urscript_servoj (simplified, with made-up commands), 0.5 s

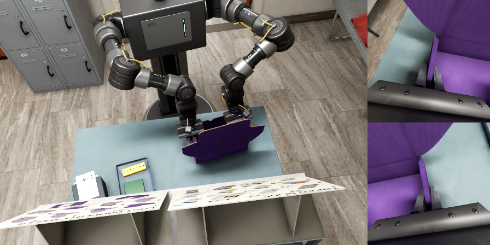R joints 105 -4 -119 90 -65 -16 0, 608 -18 30, 51 -4 -86, 4 -100 7, 12. L joints 105 24 -119 108 -65 -25 -7, 601 204 30, 51 8 -86, 3 -100 -8, 12. Torso joints 679. Base. Camera 1301 -112 1279, -55 6 -83, 23 97 -8
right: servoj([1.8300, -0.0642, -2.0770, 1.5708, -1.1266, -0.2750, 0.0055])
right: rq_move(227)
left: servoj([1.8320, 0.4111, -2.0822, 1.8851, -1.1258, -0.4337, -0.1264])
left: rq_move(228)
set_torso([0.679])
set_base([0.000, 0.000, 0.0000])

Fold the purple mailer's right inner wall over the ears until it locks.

right: servoj([1.7650, -0.1379, -2.1470, 1.1711, -0.9862, -0.1528, -0.3510])
right: rq_move(235)
left: servoj([1.8012, 0.3460, -2.1106, 1.6042, -1.0813, -0.3637, -0.2392])
left: rq_move(237)
set_base([0.000, 0.000, 0.0002])
